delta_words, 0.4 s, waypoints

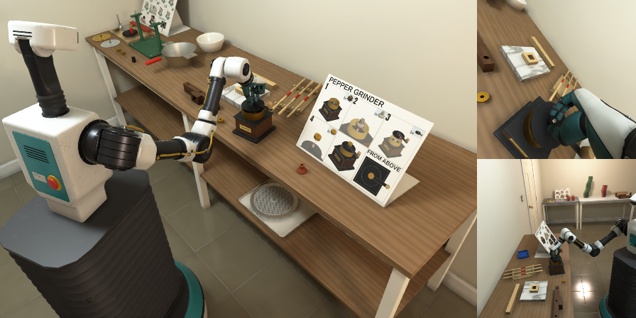R 2 760 1242, 6 100 -1, 46 -2 89, 15, tips 15 31 124, 24 62 126, 6 61 125, -11 43 56, -22 42 51. Base. Camera 909, -5 65 76, 100 7 0

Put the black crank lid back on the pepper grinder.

R left 1 down 14 tipaway 0 close 14t502521493i498488495m499491496r500499500l501500500 B500500500
